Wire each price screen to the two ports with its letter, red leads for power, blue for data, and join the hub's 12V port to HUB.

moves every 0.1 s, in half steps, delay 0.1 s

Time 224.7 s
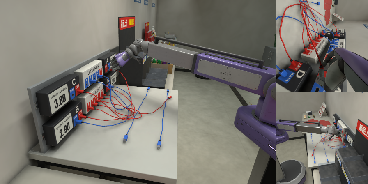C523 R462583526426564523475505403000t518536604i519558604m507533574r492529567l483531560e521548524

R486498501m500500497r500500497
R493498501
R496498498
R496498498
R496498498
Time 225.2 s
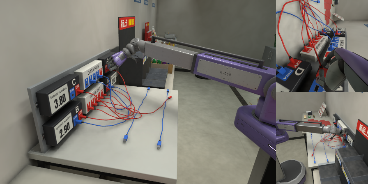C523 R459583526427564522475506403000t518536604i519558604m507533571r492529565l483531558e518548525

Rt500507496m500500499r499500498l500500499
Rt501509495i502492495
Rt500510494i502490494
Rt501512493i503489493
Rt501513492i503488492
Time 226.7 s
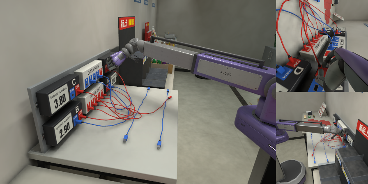C523 R458583527427564522475506403000t520536605i519556602m507533570r492529564l482531557e517548525

hold
R499500498
R502498499t500516489i502488493
R503498498t500506497i501496498
R506498498t500499500i500500499r500500499l500500499
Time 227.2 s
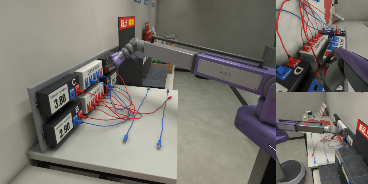C523 R458583527427564522475506403000t519537605i520556603m507533570r492529564l482531557e517548525

Ri500501500r500500501l501500500
R506500498t501498500r500500501l500500501
R506500498i500502500r499500500l500500501
R506498498t500496500i499503501r500500499
Rt500495500i499505500r500500499
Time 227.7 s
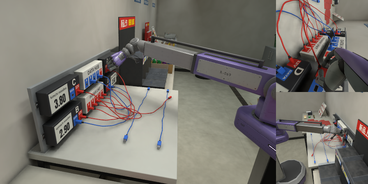C523 R459583526427564522475506403000t519535605i520558603m507533570r492529564l482531557e518548525

Rt500497500
Rt500500499i500502500m500500504r500500503l501500504
Ri500501501m500501507r500501506
Rt499501499m500503510l501501509
R502502499m499502509l500501505
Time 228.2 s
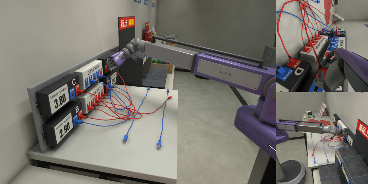C523 R459583527427564522475506403001t519532604i519563604m507533575r492529568l482530560e518548525

R502506499m499503508r500500506l500500506
R502508499t500504500i500497500m499502508r499501507l500502507
Rt500505500i500496500
Ri500496500
Rt500501500i499500500
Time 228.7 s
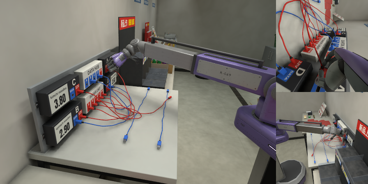C523 R459584527427564522475506403000t518535604i519561604m506536586r491531578l482532569e518549525

Rt500501498i501497498m500500499r500500499l501500500
Rt500505496i501493496m501498496r500499496l501499497
Rt501508495i502490494l502499496
Rm500498496r500499496
Rt501509496i502491495m500498496r500499496l502500496
Rt501510496m500498496r500499496l501499496
Rm500499496r500499496l501499496
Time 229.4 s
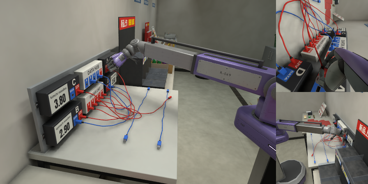C523 R459584527427564522475506403000t518536603i519559604m507534581r491530574l483531564e518549525

Rm500499496r500499496l501499496
Rt501509495m500499496r500499496l501500496
Rt501512493i502488493m500499496r500499496
R499496498t503520487i504481486m500500497r500500496l500501499
R498496497t504525481i506477480m500500497
R493496498t504526480m500500497r500500497l500500499
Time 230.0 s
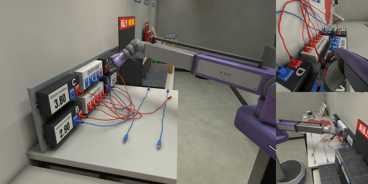C523 R459584527427564522475506403000t518536604i519558603m507532574r492529568l484531558e518549525

R488498497t504527479i506477480m500500497r500500496
R484500500t503527479m500500497
R482500499i506478482
R480502501
R478502502
